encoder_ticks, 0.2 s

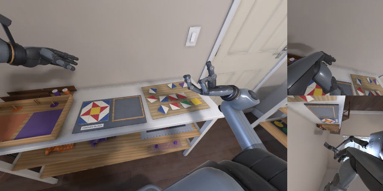R joints -29 34 35 118 -28 71 -41, 376 -373 323, 63 30 72, 0 92 -38, 83, tips 17 -3 123, 28 96 125, 6 96 124, -13 40 66. L joints 51 45 -9 90 -102 78 -122, 608 78 338, -7 -81 -58, -99 -3 17, 96, tips 17 13 122, 29 -106 124, 6 -107 125, -18 -107 121. Torso joints 590. Camera 127 -33 531, 68 -29 -68, -39 -92 0
1719,2433,2449,3390,1735,2856,1576,83,17,-3,123,28,96,125,6,96,124,-13,40,66,2634,2560,1949,3075,884,2941,660,96,17,13,122,29,-106,124,6,-107,125,-18,-107,121,590

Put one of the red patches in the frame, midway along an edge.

1714,2403,2406,3410,1775,2768,1663,83,17,-3,123,28,96,124,6,97,124,-13,40,67,2634,2560,1949,3075,884,2941,659,96,17,13,122,29,-106,124,6,-107,125,-18,-107,121,590
